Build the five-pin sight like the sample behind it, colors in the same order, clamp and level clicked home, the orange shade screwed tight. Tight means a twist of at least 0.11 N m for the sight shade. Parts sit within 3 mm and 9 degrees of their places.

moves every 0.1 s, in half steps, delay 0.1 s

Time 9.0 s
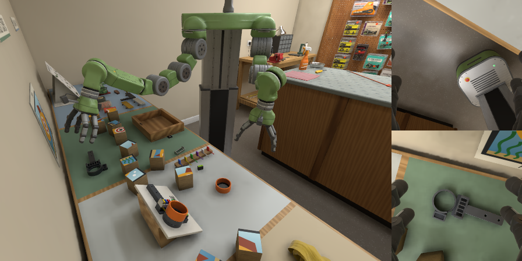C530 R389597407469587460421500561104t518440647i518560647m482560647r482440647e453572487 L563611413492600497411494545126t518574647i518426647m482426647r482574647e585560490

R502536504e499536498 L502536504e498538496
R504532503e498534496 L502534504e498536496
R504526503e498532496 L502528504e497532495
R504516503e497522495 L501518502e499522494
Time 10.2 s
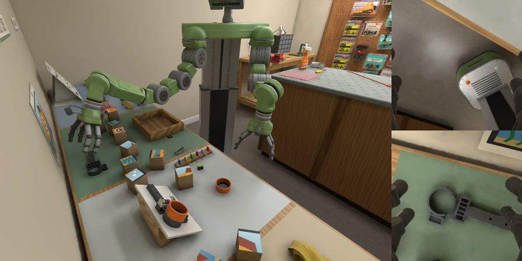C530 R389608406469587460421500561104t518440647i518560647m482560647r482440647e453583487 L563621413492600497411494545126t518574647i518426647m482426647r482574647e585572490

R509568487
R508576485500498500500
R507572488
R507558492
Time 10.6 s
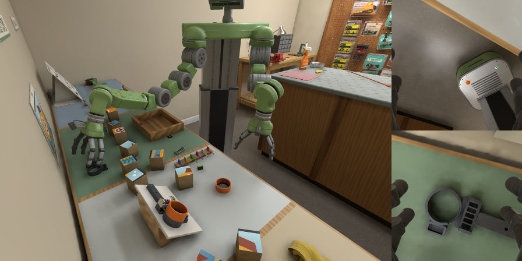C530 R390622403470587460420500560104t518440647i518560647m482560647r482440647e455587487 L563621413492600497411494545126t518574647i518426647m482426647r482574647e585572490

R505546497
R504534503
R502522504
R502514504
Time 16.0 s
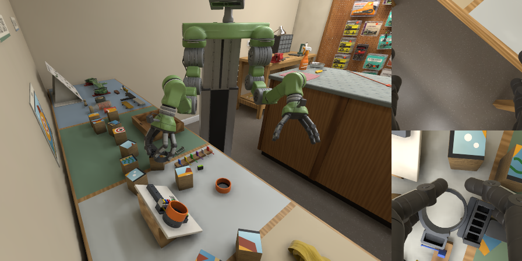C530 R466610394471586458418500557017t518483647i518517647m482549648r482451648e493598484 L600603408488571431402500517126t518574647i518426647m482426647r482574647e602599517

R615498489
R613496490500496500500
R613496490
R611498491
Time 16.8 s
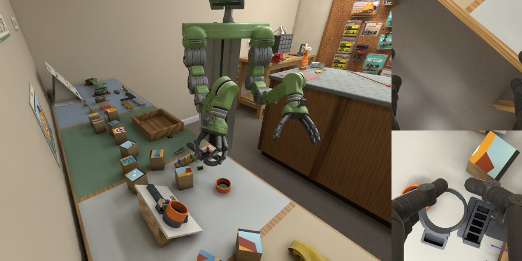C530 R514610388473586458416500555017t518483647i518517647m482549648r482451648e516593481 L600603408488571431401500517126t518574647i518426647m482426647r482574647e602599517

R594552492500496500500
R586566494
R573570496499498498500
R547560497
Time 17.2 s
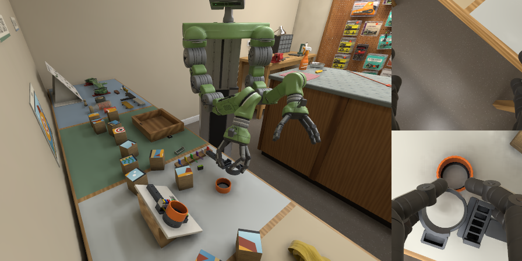C530 R534621386473587458416500554017t518483647i518517647m482549648r482450648e525593481 L600604408488571431401500517126t518574647i518426647m482426647r482574647e602599517

R520544499
R504528503
R497516504
R495514504
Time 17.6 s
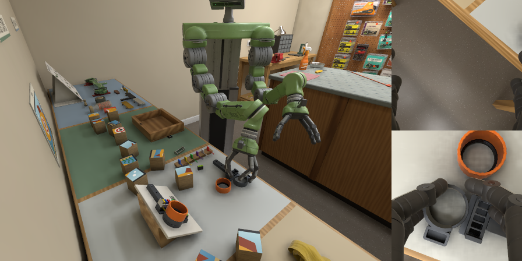C530 R541630385473586457415500553017t518483647i518517647m482544648r482457648e528594481 L600603408488571430401500517126t518574647i518426647m482426647r482574647e602599518

Rm499482499r500516499
Rm499483499
Rm499483499r501516499
Rm499483499r501516499
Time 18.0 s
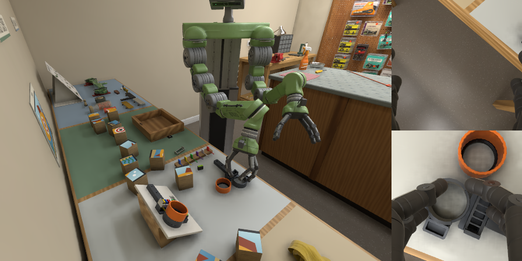C530 R541630386473586458415499553017t518483647i518517647m482543648r482457648e528593481 L601603408488571430401500517126t518574647i518426647m482426647r482574647e602599517

Rm499484499r501516499
L496498500
hold
hold
L497500499
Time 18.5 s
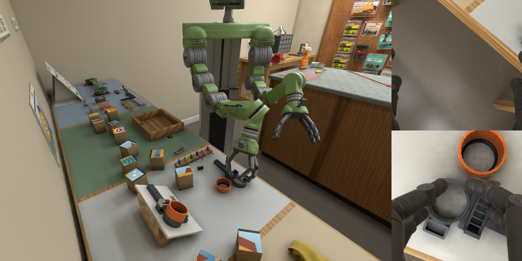C530 R541630386473587458415499553017t518483647i518517647m482543647r482457648e528593481 L600603408488571430401500517126t518574647i518426647m482426647r482574647e602599517

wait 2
Rt500479500i500516500m500516500r500483500
Rt500464501i500524503m500523497r500477497
Rt500460500i500525503m500526496r500474496
Rt500473499i500526501m500525495r500483497
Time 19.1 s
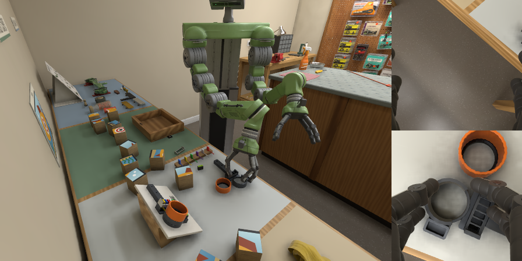C530 R541630385473587458415499553045t518466648i518527648m482548648r482448648e528593481 L600603408488571430401500517126t518574647i518426647m482426647r482574647e602599517

Ri500523498m500521495r500498501
R493508503i500519496m500511498r500506502
Ri500511497m500499503r500508502
Rm500489507
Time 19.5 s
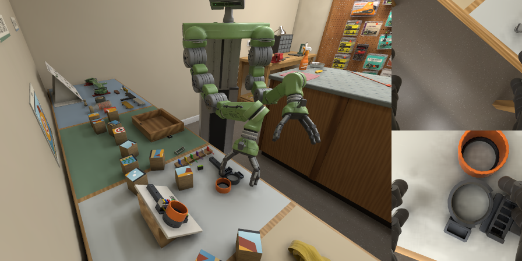C530 R541632385473587458415499553100t518440647i518555648m482574642r482435647e528594481 L600604407488571431401500517126t518574647i518426647m482426647r482574647e602599517

Rr500503501 L499498503
Ri500501500m500489505
hold
hold
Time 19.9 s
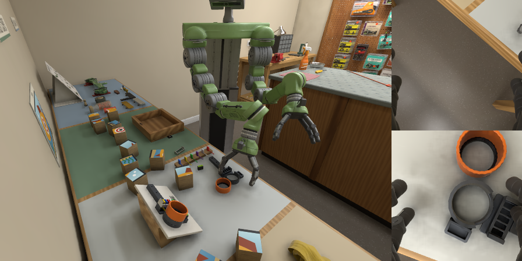C530 R541631386473587458415499553105t518439647i518560646m482572646r482440648e528594481 L600603408488571430401500517126t518574647i518426647m482426647r482574647e602599517

R497500499t500501500i500497500m500499500r500499498 L509500500500494500500
R496492502t500506500i500491500r500504498 L521500503498486501500
R496480502t500510500i500488500r500508499 L533498504500478500500
R493472503497500499500t500509500i500487500r500511500 L538498506500472500500
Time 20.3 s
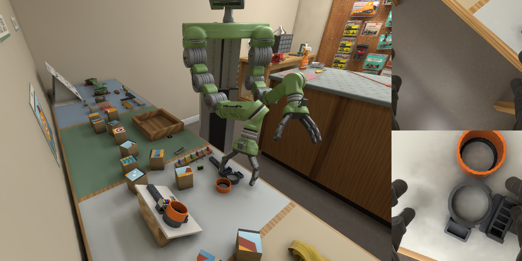C530 R541630386473587458415499553098t518442647i518556646m482571646r482443647e528594481 L603604408492571430401500511126t518574647i518426647m482426647r482574647e602599518

R483472510496502502500t500506500i500487500r500512500 L541496507499470498500
R471480518497506504500t500503500i500488500r500512500 L544498508499470498500
R464484522497508504500t500503500i500488500r500512500 L543498506500470500500
R460488524495508504500t500504500i500488500r500512500 L542500504500472500500
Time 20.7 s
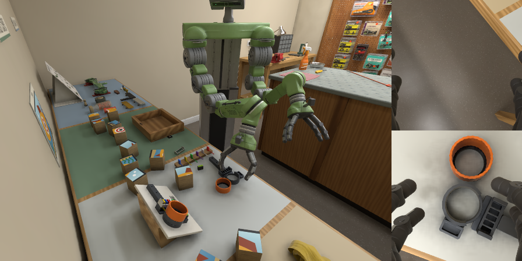C530 R538626387472586457416500555077t518450647i518543646m482571646r482454647e527595482 L612603408506570429400500492126t518574647i518426647m482426647r482574647e602600518

R459492522495508504500t500506500i500488500r500512500 L533500504500476500500
R459492522495510504500t500506500i500488500r500512500e487526511 L524498504500482500500e500498496
R458490524495510504500t500507500i500488500r500512500 L511498504e499494498
R458492524497508504500t500506500i500490500r500512500
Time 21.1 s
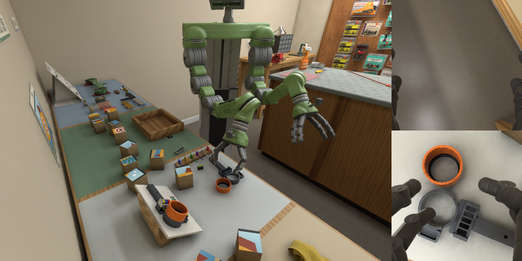C530 R530624391467584456420500560058t518456647i518529647m482571646r482468647e524600486 L619603409517571431403499475126t518574647i518426647m482426647r482574647e602599518

R460490524497508504500t500507500i500495500r500505500 L499496503499500498500
R460494524495510504500t500511500i500496500r500505500
R459492522495510504500t500512500i500498500r500504500
R459492522495508504500t500512500
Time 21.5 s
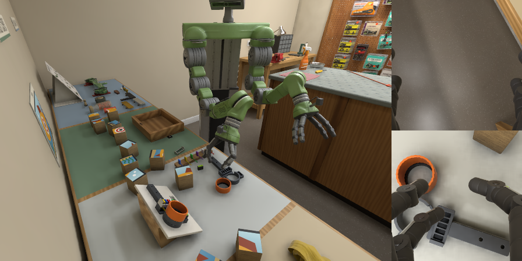C530 R521622396462581456423499564040t518464647i518521646m482571646r482477647e521604490 L620603409518571432403500474126t518574647i518426647m482426647r482574647e602599518

R460490524496508506500t500512500r500502500
R460492524496510506500t500510497i500485495m500479504r500516494
R460492524497510504500t500501500i500500501m500497500r500501500
R459492522497508504500t500502501i500502501m500494500r500498501
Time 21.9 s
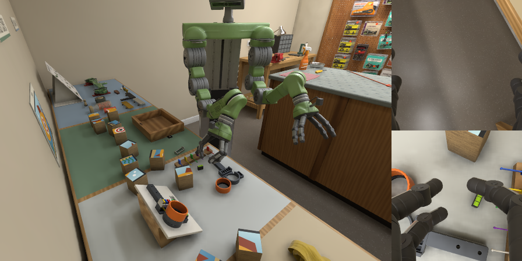C530 R513620400457579456428499569022t518479646i518517646m482568647r482483646e518607493 L620603409518571432403500474126t518574647i518426647m482426647r482574647e602599518

R459490522495508504500t500500502m500496498
R462492523495510504500m500491499
R462492523495510504500m500490499
R460490524495508504500m500489500
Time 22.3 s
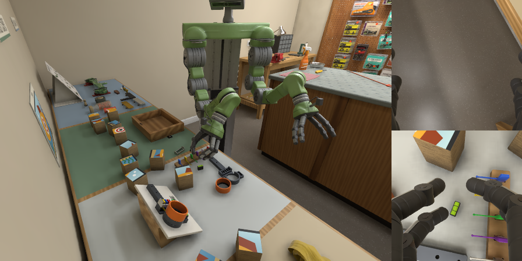C530 R505619405452576456432499573022t518481647i518518647m482557647r482482647e515609496 L620603409518571432403500474126t518574647i518426647m482426647r482574647e602599518

R460490524495508504500m500488500
R460492524496508506500m500488500
R459492522496510506500m500488500
R461492521497510504500m500488500
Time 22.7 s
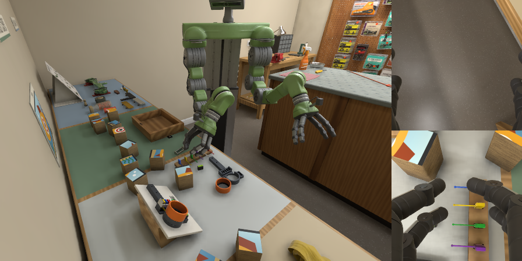C530 R496617409447573457436500577022t518481647i518519647m482545647r482481647e513612500 L620603409518571432403500474126t518574647i518426647m482426647r482574647e602599518

R469492519496508502500m500488500
R478496515497504504500m500488500
R486496509499502503500m500488500
Rm500488500
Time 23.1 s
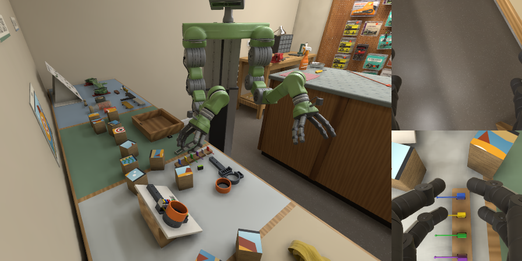C530 R489616413443571458440500580022t518481647i518519647m482529647r482481647e510613503 L620603409518571432403500474126t518574647i518426647m482426647r482574647e602599518

hold
hold
hold
hold
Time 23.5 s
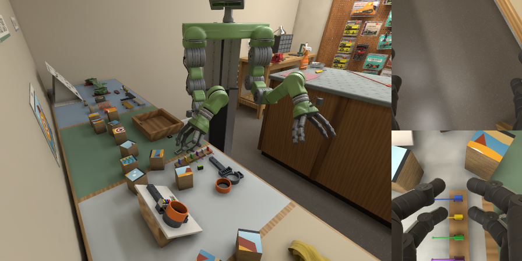C530 R489616413443571458441500581022t518481647i518519647m482520647r482481647e510613502 L620603409518571432403500474126t518574647i518426647m482426647r482574647e602599518

hold
R498500501 L502498504
hold
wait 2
R497524504
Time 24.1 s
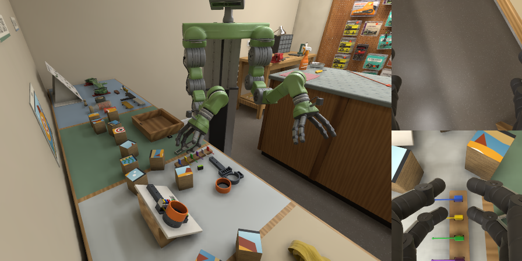C530 R489616413443571458441500581022t518481647i518519647m482519647r482481647e510613502 L620603409518571432403500474126t518574647i518426647m482426647r482574647e602599518

R495548503
R495550503
R499536503
R499522503
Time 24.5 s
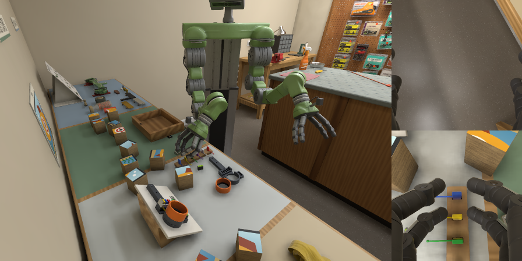C530 R488623413443571458441500581022t518481647i518519647m482519647r482481647e509616505 L620603409518571432403500474126t518574647i518426647m482426647r482574647e602599518

R501514502
R501506502
hold
hold
